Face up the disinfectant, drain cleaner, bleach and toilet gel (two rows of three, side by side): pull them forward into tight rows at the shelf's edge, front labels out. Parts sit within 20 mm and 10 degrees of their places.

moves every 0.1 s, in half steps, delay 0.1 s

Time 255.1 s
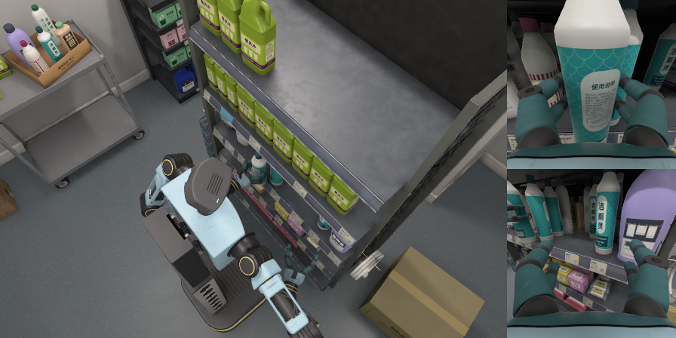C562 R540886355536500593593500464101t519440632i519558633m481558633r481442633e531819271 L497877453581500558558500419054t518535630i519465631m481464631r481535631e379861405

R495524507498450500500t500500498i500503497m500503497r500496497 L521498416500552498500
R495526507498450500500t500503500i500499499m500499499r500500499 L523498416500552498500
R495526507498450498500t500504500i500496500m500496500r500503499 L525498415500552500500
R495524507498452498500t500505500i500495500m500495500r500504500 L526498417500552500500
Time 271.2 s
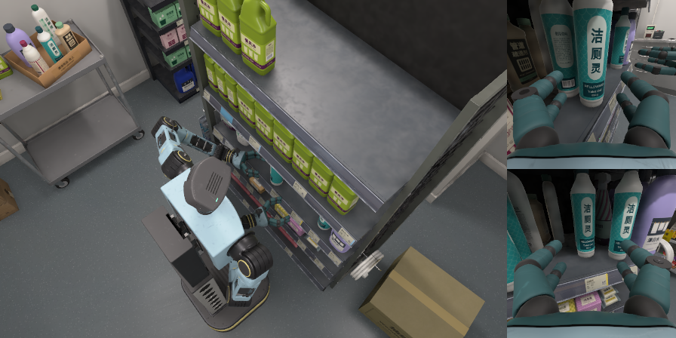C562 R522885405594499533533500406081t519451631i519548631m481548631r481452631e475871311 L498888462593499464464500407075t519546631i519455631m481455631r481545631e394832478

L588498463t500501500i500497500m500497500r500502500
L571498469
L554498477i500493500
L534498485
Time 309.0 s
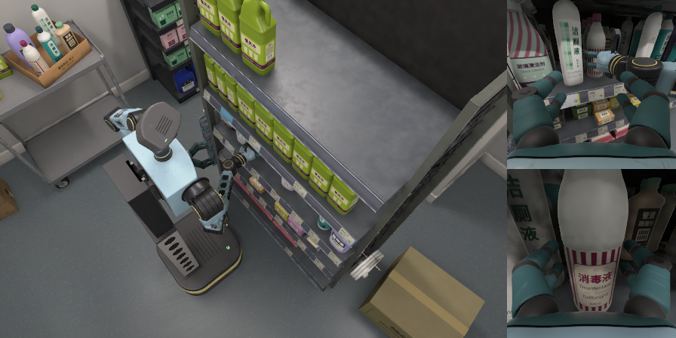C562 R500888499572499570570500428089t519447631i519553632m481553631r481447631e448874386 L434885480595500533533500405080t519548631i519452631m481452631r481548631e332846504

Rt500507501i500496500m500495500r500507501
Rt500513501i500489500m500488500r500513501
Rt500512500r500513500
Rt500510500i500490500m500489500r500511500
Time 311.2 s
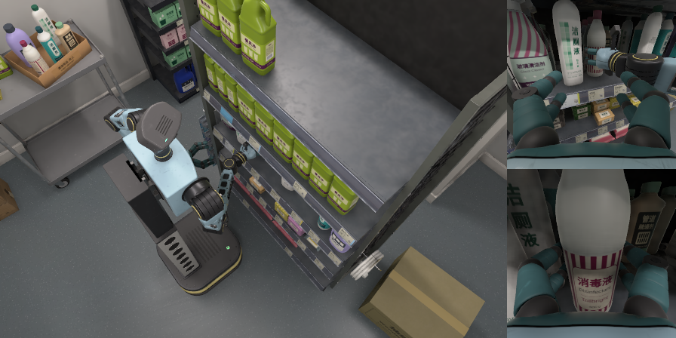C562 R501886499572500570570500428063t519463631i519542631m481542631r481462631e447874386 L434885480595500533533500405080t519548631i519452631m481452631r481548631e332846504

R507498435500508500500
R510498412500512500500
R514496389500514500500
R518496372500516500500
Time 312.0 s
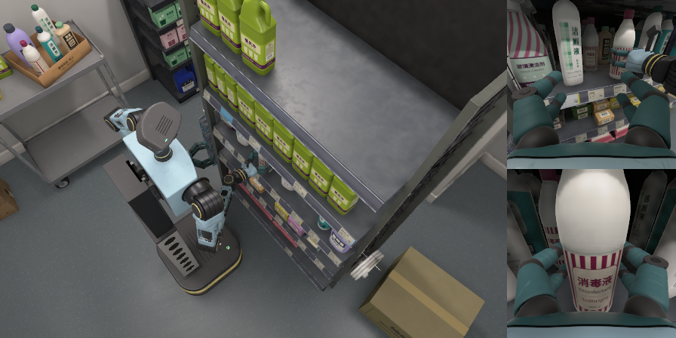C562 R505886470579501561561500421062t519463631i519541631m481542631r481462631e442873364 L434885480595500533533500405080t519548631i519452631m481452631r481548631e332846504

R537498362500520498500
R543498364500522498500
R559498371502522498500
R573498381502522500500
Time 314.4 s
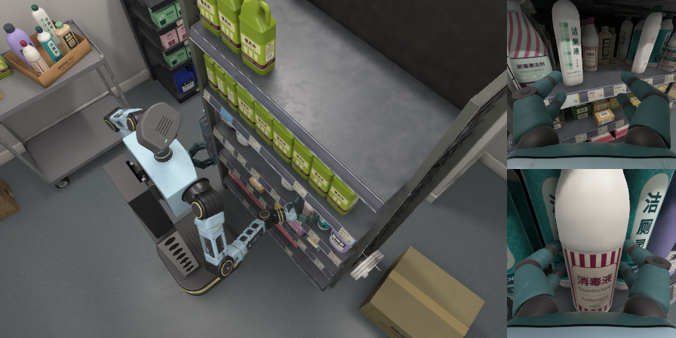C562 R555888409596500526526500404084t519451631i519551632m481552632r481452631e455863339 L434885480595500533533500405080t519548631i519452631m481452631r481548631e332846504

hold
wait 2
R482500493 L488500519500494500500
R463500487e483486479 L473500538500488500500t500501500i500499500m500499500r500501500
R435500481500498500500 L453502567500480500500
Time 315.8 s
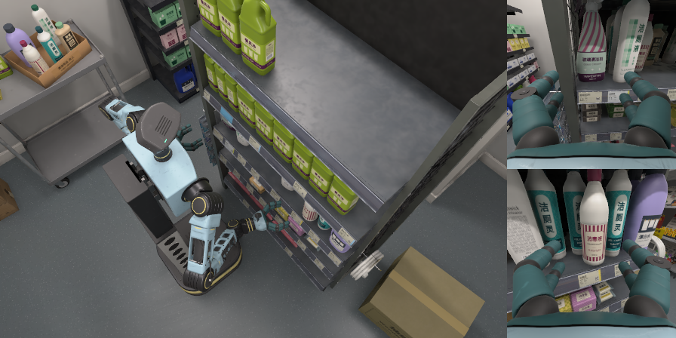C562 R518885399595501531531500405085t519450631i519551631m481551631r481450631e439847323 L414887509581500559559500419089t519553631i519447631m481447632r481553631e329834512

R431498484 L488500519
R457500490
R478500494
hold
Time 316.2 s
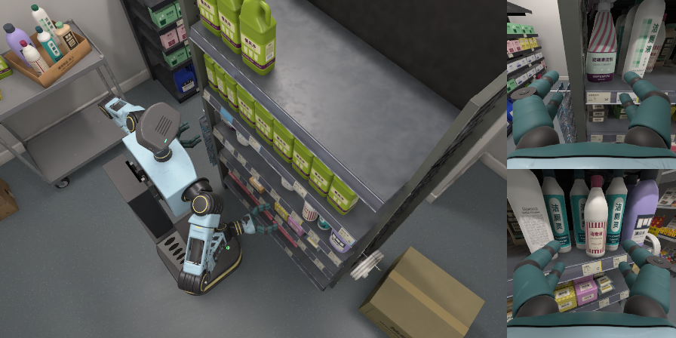C562 R507885396595500532532500405085t519450631i519551631m481551631r481450631e435841320 L412887513578500563563500422089t519553631i519447631m481447632r481553631e329832513

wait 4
R500502500
hold
hold
hold
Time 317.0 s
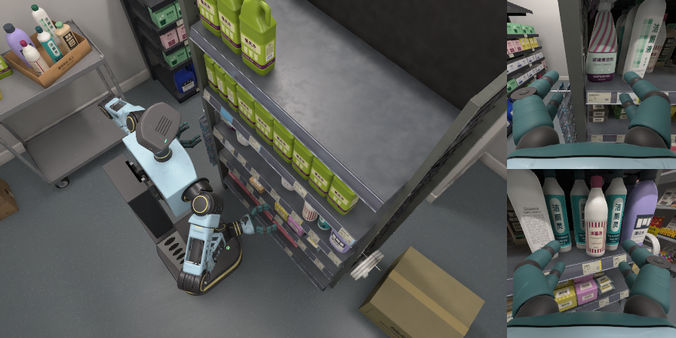C562 R507885396595500532532500405085t519450631i519551631m481551631r481450631e435840320 L412887513578500563563500422089t519553631i519447631m481447632r481553631e329832513

hold
B502494500
B505483501
B508470501
B511459502
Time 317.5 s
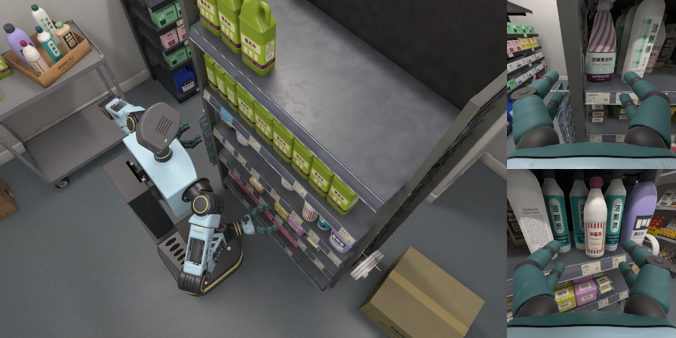C562 R508885395595499532532500405085t519450631i519551631m481551631r481450631e438840318 L413888512578500563563500422089t519553631i519447631m481447632r481553631e332832511

B513450502
B515444503
R500500502 B517439503
B518437503
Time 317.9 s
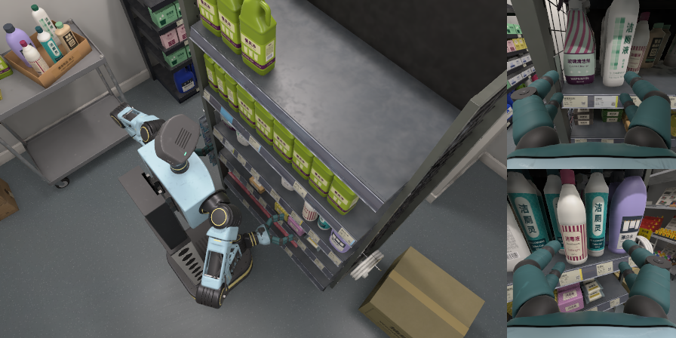C562 R526885382594500533533500406085t519450631i519551631m481551631r481450631e455840306 L430887498577500563563500423089t519553631i519447631m481447632r481553631e348833498

B517438502
B516442502
B514448502
B512455502
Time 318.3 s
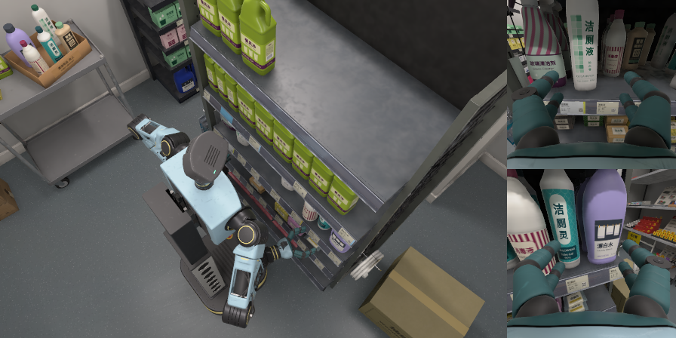C562 R549886367594500534534500406085t519450631i519551631m481551631r481450631e478840290 L452887482577500564564501423089t519553631i519447631m481447632r481553631e369832481

B509465502
B506477501
B503489500
hold
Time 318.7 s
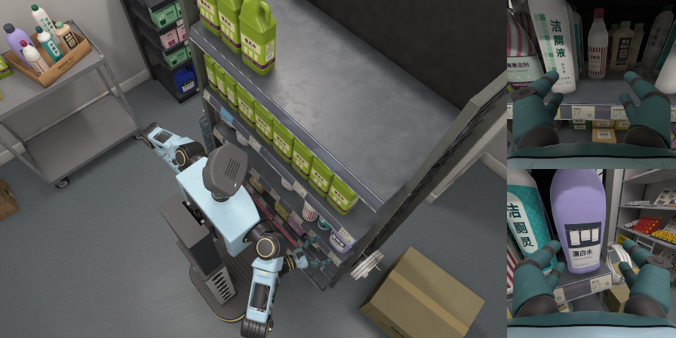C562 R562886358594500534534500406085t519450631i519551631m481551631r481450631e491840281 L465887473576500565565501424089t519553631i519447631m481447632r481553631e382832472

hold
hold
hold
hold
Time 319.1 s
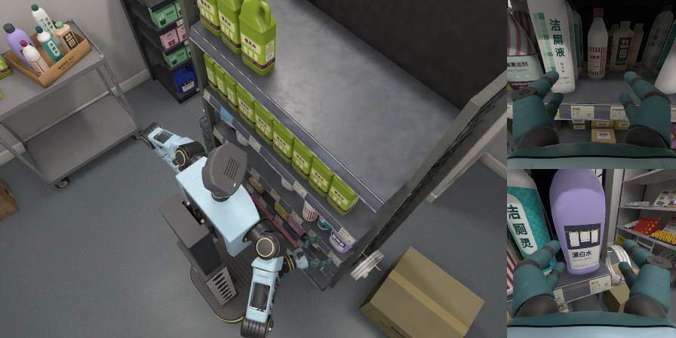C562 R562885358594500534534500406085t519450631i519551631m481551631r481450631e492840281 L464888473576500564564500424089t519553631i519447631m481447632r481553631e382832471

R493502495 L520500510
R485500495 L542500524
R485500495 L567500539
L588500551500502500500
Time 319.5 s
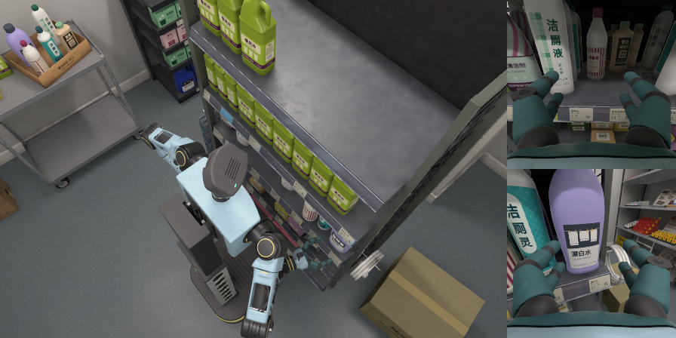C562 R561885357594500534534500406085t519450631i519551631m481551631r481450631e491840280 L467887474576500564564500424089t519553631i519447631m481447632r481553631e383833471

L602500561
L608500568
L602498567
L589498563498504502500
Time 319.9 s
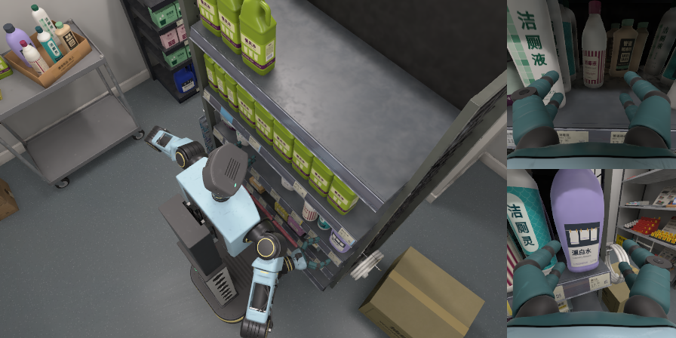C562 R560885357594500534534500406085t519450631i519551631m481551631r481450631e491839280 L482888483577499564564501423089t519553631i519447631m481447632r481553631e386839471

L568498553
L550498543
L530498528
hold
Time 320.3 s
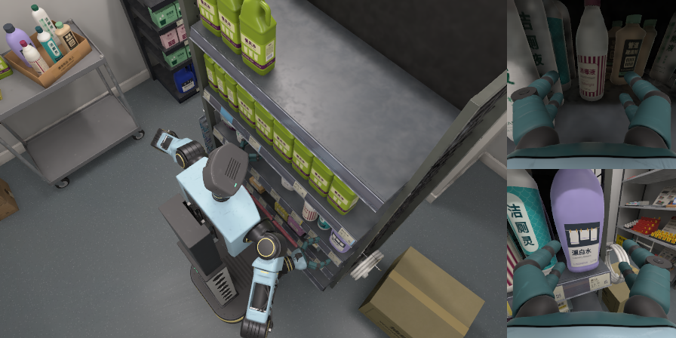C562 R560885357594500534534500406085t519450631i519551631m481551631r481450631e491839280 L495887492578499563563501422089t519553631i519447631m481447632r481553631e391844471

hold
hold
hold
L511500506
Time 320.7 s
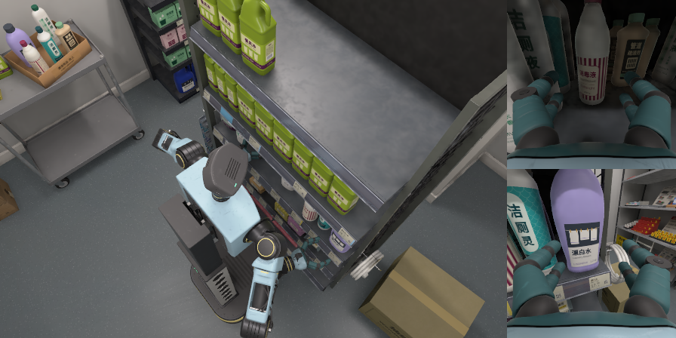C562 R560885357594500534534500406085t519450631i519551631m481551631r481450631e491839280 L496887494578500563563501422089t519553631i519447631m481447632r481553631e392844472

L525500513
L544500528500500498500
L557500539
L567502549e544530505
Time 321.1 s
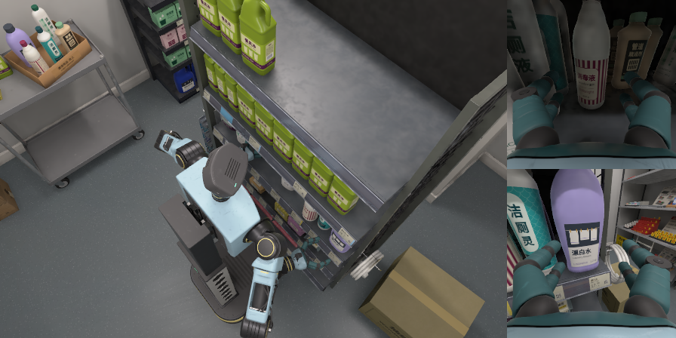C562 R560885357594500534534500406085t519450631i519551631m481551631r481450631e491839280 L501887497578500563563500422089t519553631i519447631m481447632r481553631e393846472

L571502555
L566500552
L556498546
L545498538
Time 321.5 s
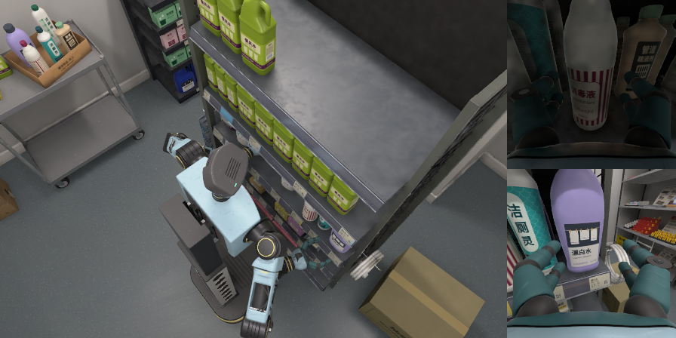C562 R560885357594500534534500406085t519450631i519551631m481551631r481450631e491839280 L512888505578499563563500422089t519553631i519447631m481447632r481553631e401852472

L532498528
L520500518
hold
hold
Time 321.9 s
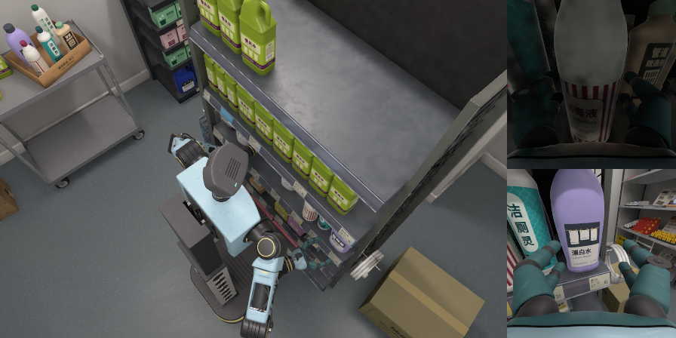C562 R560885357594500534534500406085t519450631i519551631m481551631r481450631e491839280 L517888510578499563563500422089t519553631i519447631m481447632r481553631e406854472

Lt500494500i500505500m500505500r500495500
Lt500488500i500511500m500511500r500489500
Lt500488500i500511500r500489500
Lt500488500i500511500m500510500r500489500
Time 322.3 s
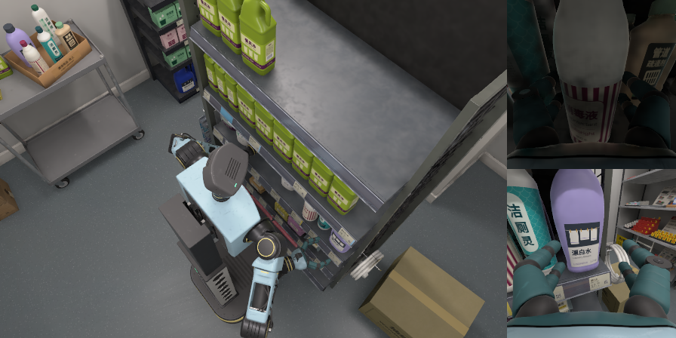C562 R560885357594500534534500406085t519450631i519551631m481551631r481450631e491839280 L517888510578500563563500422075t519545631i519453632m481453632r481547631e406854473

Lt500495500i500511500m500510500r500489500
Lt500496500i500505500m500505500r500495500
Lt500487499i500519498m500519498r500483498
Lt500477496i500533493m500533493r500469493
L500498498t500474495i500538491m500538491r500464491
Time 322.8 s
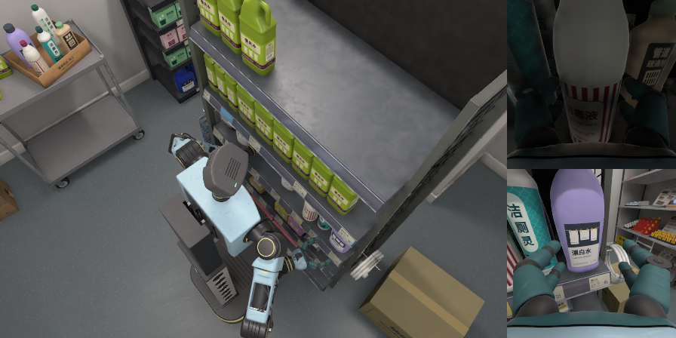C562 R560885357594500534534500406085t519450631i519551631m481551631r481450631e491839280 L517888510578500563563500422065t519540631i519459631m481458632r481540631e406854473

L500490498
L500484498t500476495i500537490
Li500538490m500538490
L500486500t500477495
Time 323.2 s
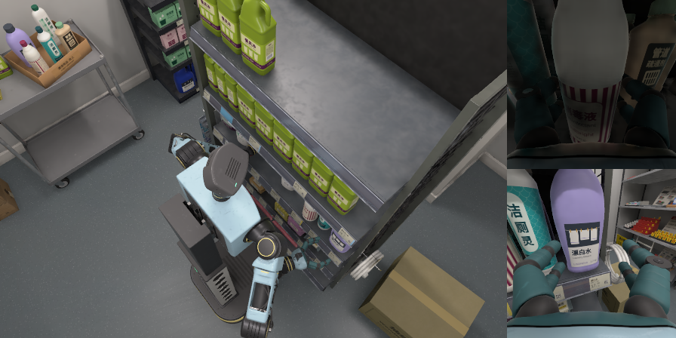C562 R560886357594500534534500406085t519450631i519551631m481551631r481450631e491839280 L517887510578500563563500422062t519538631i519459631m481459631r481538631e406854473

hold
hold
L498494498
L498494498
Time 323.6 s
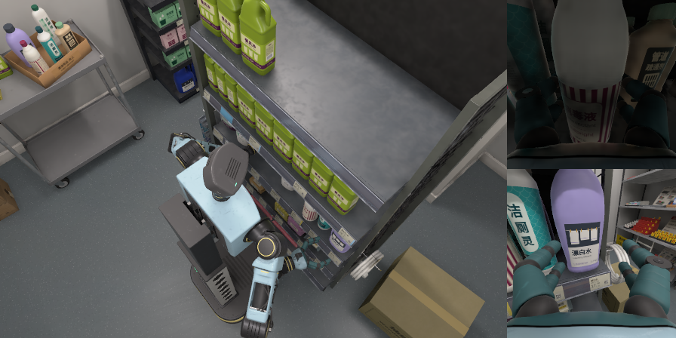C562 R560885357594500534534500406085t519450631i519551631m481551631r481450631e491839280 L517886510578500563563500422062t519537630i519459631m481459631r481538631e406854473

hold
L502496489500504500500
L505496476500508500500
L514496458500518500500
L525496442500526500500
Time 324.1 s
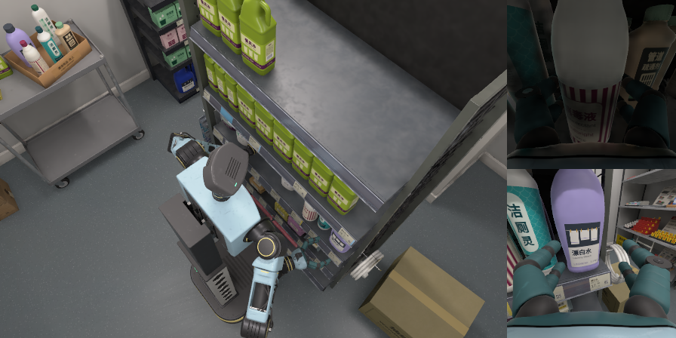C562 R560885357594500534534500406085t519450631i519551631m481551631r481450631e491839280 L518886508579500561561500421062t519537630i519459631m481459631r481538631e405853473

L541496430500536502500
L556498423500544500500
L568498423500550500500
L576498423500552500500e541500522
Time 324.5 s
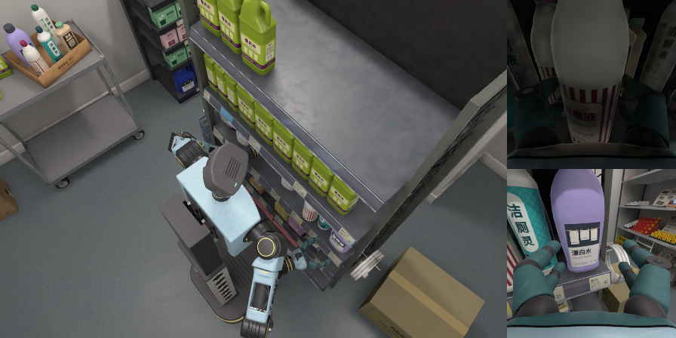C562 R560885357594500534534500406085t519450631i519551631m481551631r481450631e491839280 L525886497590500545545500410062t519537630i519459631m481459631r481538631e406853474

L581498426500552502500e553496528
L583498430500552502500
L584498432500552502500
L582496434500550502500
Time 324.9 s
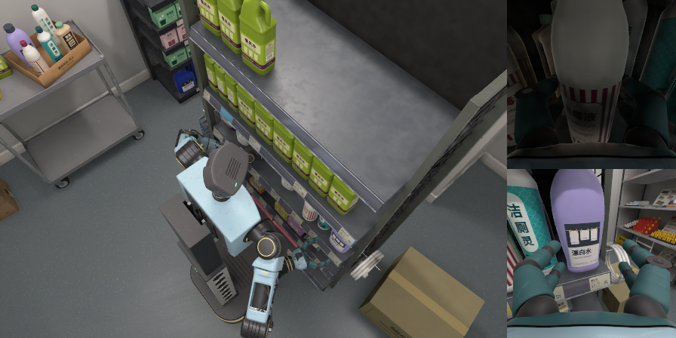C562 R560885357594500534534500406085t519450631i519551631m481551631r481450631e491839280 L538886485598499518518500402062t519537630i519459631m481459631r481538631e414853477

L574498442500546502500
L563496450500540502500
L551496461500532502500
L541496471500526502500
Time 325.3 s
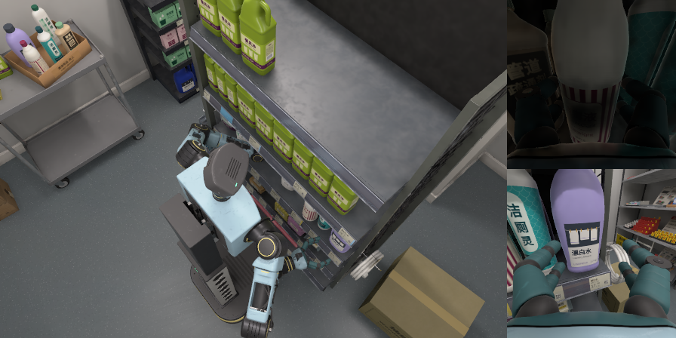C562 R561886357594500534534500406085t519450631i519551631m481551631r481450631e491839280 L550886475600500493493500400062t519537630i519459631m481459631r481538631e427851482

L529500480500518502500
L516508489
L505512493t500488499i500520498m500520498r500483498
L499508496500502500500t500501500i500501500m500501500r500501500
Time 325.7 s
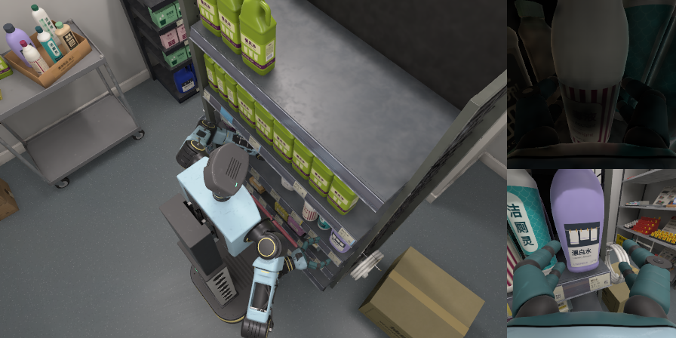C562 R560886357594500534534500406085t519450631i519551631m481551631r481450631e491839280 L555887472599500484484500401062t519537630i519459631m481459631r481538631e435848485

Lt500502500i500498500m500498500r500502500
Lt500504500i500496500m500496500r500504500
Lt500511500i500490500m500490500r500510500
Lt500515500i500486499m500486499r500514500
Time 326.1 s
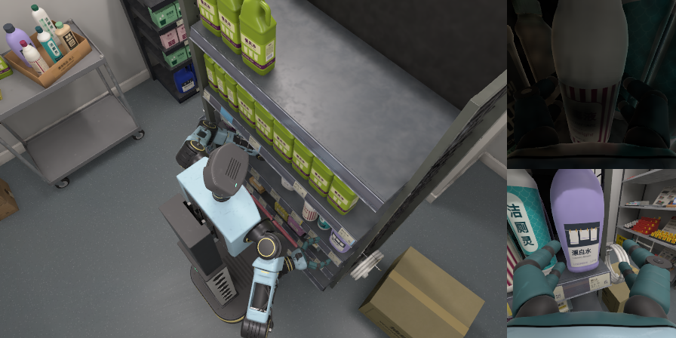C562 R560886357594500534534500406085t519450631i519551631m481551631r481450631e491839280 L555888472599500483483500401069t519541630i519456631m481456631r481541631e436848484

Lt500510501i500492500m500492500r500510500
Li500498500m500498500
Lt500499500m500502500r500501500
Lt500499500
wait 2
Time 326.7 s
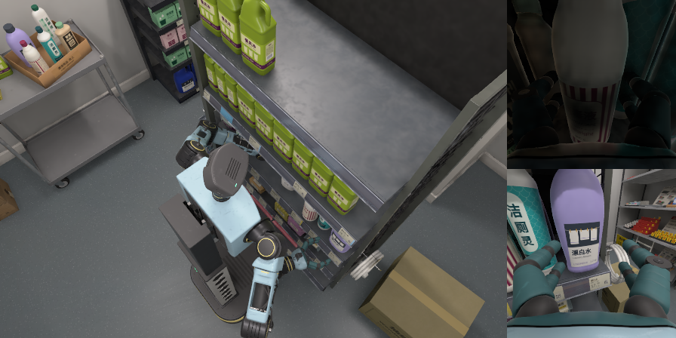C562 R560886357594500534534500406085t519450631i519551631m481551631r481450631e491839280 L555888472599500483483500401089t519552631i519447631m481448631r481552631e436848484

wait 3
L498500500
hold
hold
L498498498
hold
hold
R500500498500492500500 L482498502500498500500
R501500496500484500500 L462498506500496500500
R501500494500472500500 L435500509500492500500
R500502492500464500500t500498500i500501500m500501500r500498500e587452468 L410498510500490498500
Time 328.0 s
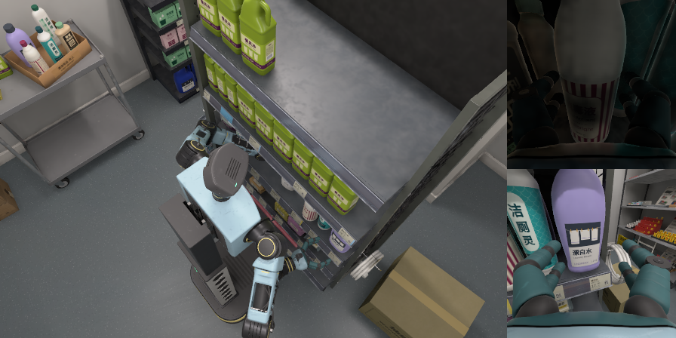C562 R561886357593500537537500407085t519450631i519551631m481551631r481450631e493838279 L553888472599501484484500401089t518552631i519447631m481448631r481552631e433848485

R502506491500458500500e633444471 L386500513500486498500
R504510491500456500500t500497500i500502500m500502500r500497500e658442484 L370498515500484498500
R507512493500454500500e659442500 L360498517500482498500
R509510492500454500500t500499500e644446515 L357496517500482498500
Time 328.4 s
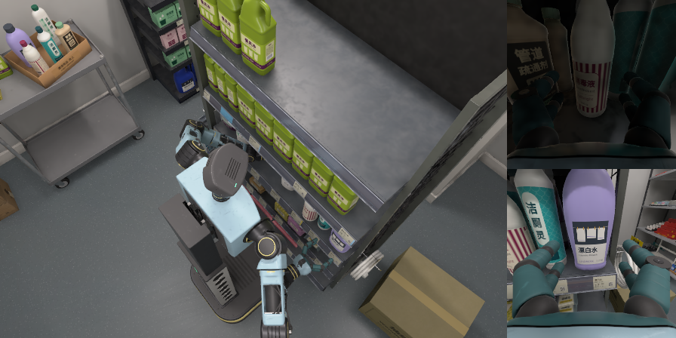C562 R561887356583500557557500417087t519448631i519551631m481552631r481448631e511830274 L537888475600500491491500400088t518552631i519448631m481448631r481552631e418846485

R509506492500458500500e621452524 L355494518502482498500
R507502493500464500500e602458528 L354492516502480498500
R503500495500472500500e579470529 L354492516500480498500
R504500497500478500500 L354490516500480498500
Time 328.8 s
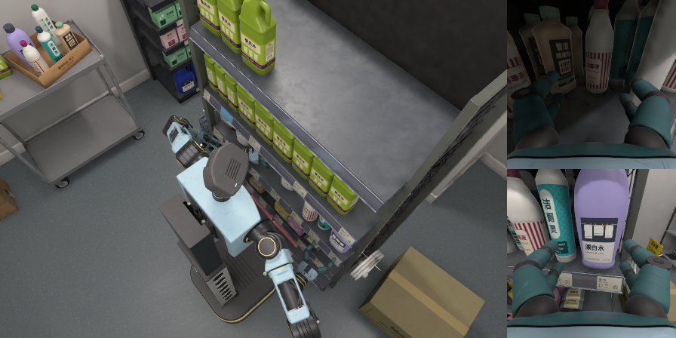C562 R562888356566500575575500434089t519447631i519552631m481552631r481447631e532822277 L514887478600501501501500400088t518552631i519448631m481448631r481552631e402837484

R502500498 L355490518500480498500
L354490516502480498500
R500498498500498500500 L354492516502480498500
L354494516502480498500
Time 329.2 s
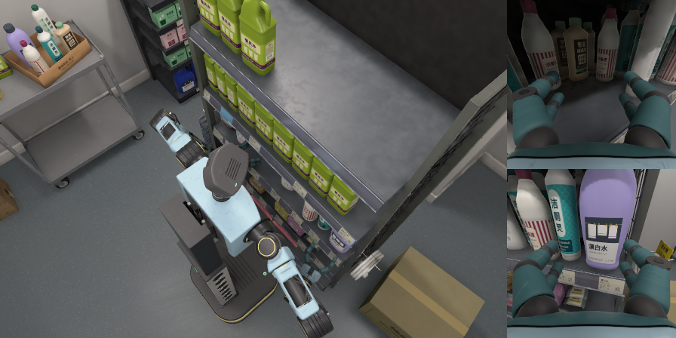C562 R562888355559500581581500441089t519447631i519552631m481552631r481447631e539819280 L491886481599501513513500401088t518552631i519448631m481448631r481552631e392824484

L355496518500478498500
L359498517500478498500
L370498515500480498500
L384498514502484498500
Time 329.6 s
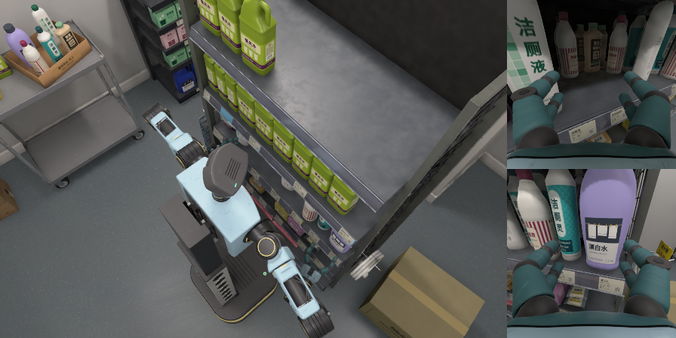C562 R562888355559500581581500441089t519447631i519552631m481552631r481447631e539819280 L468885484597501524524500403088t518552631i519448631m481448631r481552631e388814483

L406500511502486498500
L428500509502490498500
L454500505
hold
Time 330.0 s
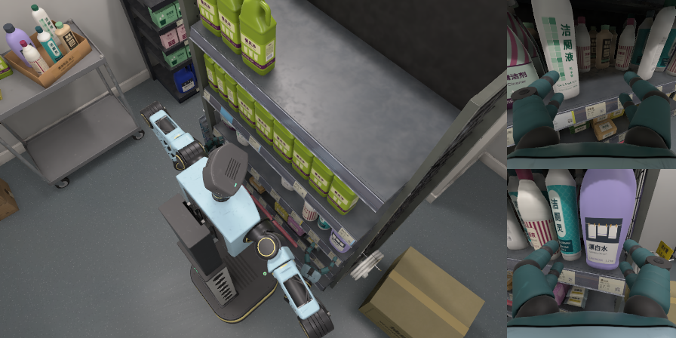C562 R562888355559500581581500441089t519447631i519552631m481552631r481447631e539819280 L451885486595500531531500405088t518552631i519448631m481448631r481552631e387811483

L490500500500498500500
hold
hold
hold
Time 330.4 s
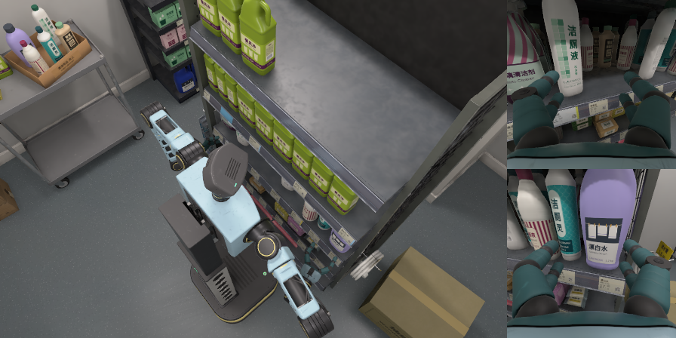C562 R562888355559500581581500441089t519447631i519552631m481552631r481447631e539819280 L448885486595500532532500405088t519552631i519448631m481448631r481552631e387811483

B500502500
B500507500
B500515500
B500523500
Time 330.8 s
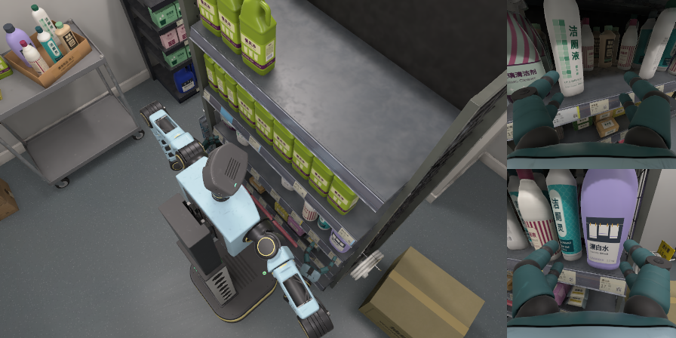C562 R561888356559500581581501441089t519447631i519552631m481552631r481447631e539819281 L448885487595500533533500405088t518552631i519448631m481448631r481552631e386811484

B500531500
L497502505 B500538500
B500544500
B500550500
